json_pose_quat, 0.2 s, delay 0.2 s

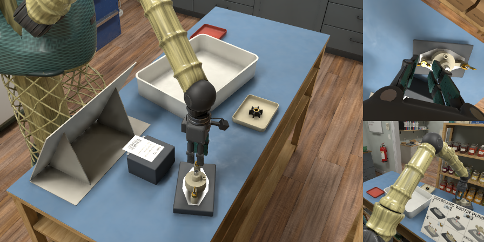R 730 -648 107, 0 1 -100, -17 -99 -1, 34. Base. Camera 799 -1484 989, -11 74 -67, 99 15 0
{"arm": {"position": [0.730, -0.648, 0.107], "rotation": [0.005, -0.997, 0.083, -0.001], "gripper": 0.034}, "base": [0.000, 0.000, 0.000]}

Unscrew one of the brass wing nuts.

{"arm": {"position": [0.730, -0.648, 0.104], "rotation": [0.004, -0.853, 0.522, 0.004]}}
